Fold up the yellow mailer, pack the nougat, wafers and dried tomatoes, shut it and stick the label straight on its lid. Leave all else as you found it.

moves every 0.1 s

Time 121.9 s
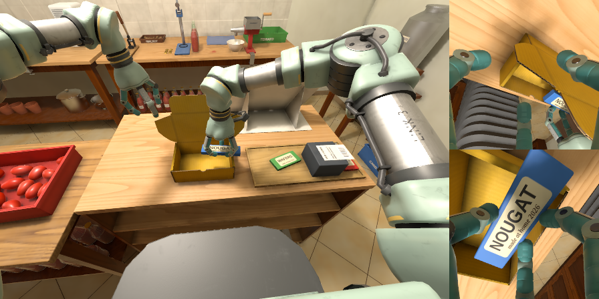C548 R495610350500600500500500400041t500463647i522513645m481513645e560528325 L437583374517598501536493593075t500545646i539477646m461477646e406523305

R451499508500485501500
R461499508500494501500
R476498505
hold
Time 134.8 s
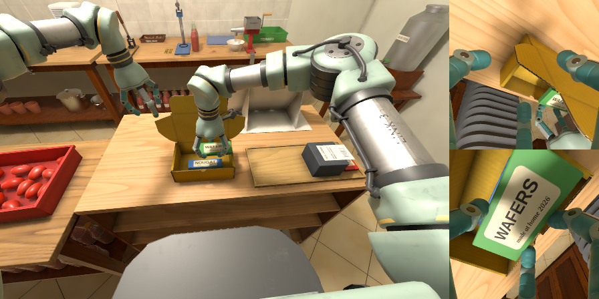C548 R487610351500600499508499400059t500453647i525520645m474521645e551532326 L437583374517598501536493593075t500545646i539477646m461477646e407523305

R477498506
R489499502i500489499m502486498
R498499500
hold
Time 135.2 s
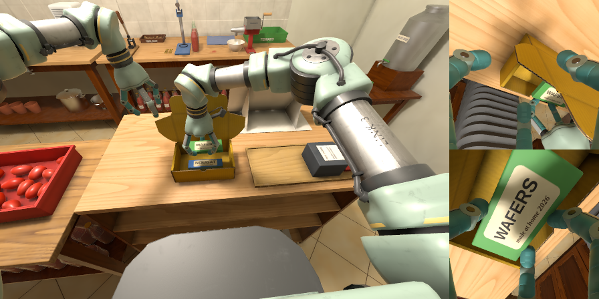C548 R481610353500600500509500400059t500453647i526520645m474521645e544533326 L437583374518598501536493593075t500545646i539477646m461477646e407523305

hold
hold
Ri501488498m501486497
hold
R503499499
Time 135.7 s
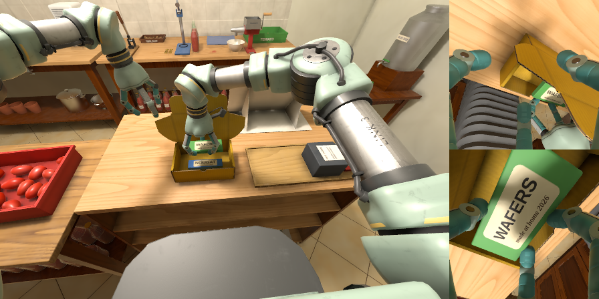C548 R481610353500600500509500400059t500452647i526519645m474520645e544533326 L437583374518598501536493593075t500545646i539477646m461477646e407523305

Ri501489499m500486498
hold
hold
hold
R501506499
